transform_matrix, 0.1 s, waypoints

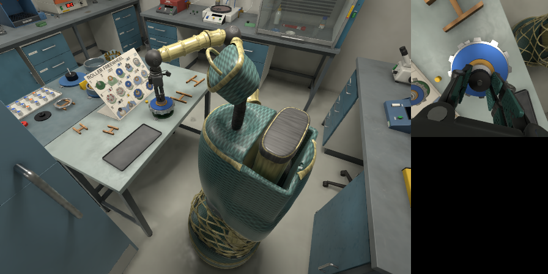R 619 -119 128, 1 1 -100, -79 61 0, 40. Base. Camera -163 536 837, 38 -56 -74, -82 -57 2
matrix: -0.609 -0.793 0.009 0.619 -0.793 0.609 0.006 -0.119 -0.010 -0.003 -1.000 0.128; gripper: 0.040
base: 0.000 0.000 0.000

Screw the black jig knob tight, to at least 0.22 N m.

matrix: -0.903 -0.430 0.010 0.618 -0.430 0.903 0.002 -0.120 -0.010 -0.003 -1.000 0.127; gripper: 0.028
